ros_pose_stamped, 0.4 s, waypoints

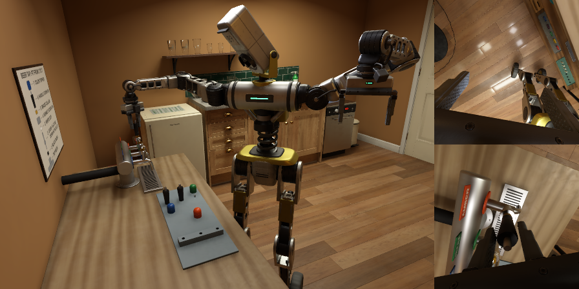R 119 -675 269, 0 0 -100, -97 23 0, 34. L 331 374 423, 0 0 -100, 0 -100 0, 110. Base. Camera 1198 307 641, -85 -40 -34, -41 91 -5
right_pose: {position: {x: 0.1188, y: -0.6750, z: 0.2686}, orientation: {x: -0.622, y: 0.783, z: -0.002, w: 0.001}}
right_gripper: {position: 0.0343}
left_pose: {position: {x: 0.3305, y: 0.3736, z: 0.4234}, orientation: {x: 1.000, y: 0.000, z: 0.000, w: 0.000}}
left_gripper: {position: 0.1100}
base: {forward: 0.0000, left: 0.0000, turn_left: 0.000}

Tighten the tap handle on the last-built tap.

right_pose: {position: {x: 0.1186, y: -0.6749, z: 0.2687}, orientation: {x: -0.648, y: 0.762, z: -0.001, w: 0.000}}
left_pose: {position: {x: 0.3305, y: 0.3736, z: 0.4231}, orientation: {x: 1.000, y: 0.000, z: 0.000, w: 0.000}}
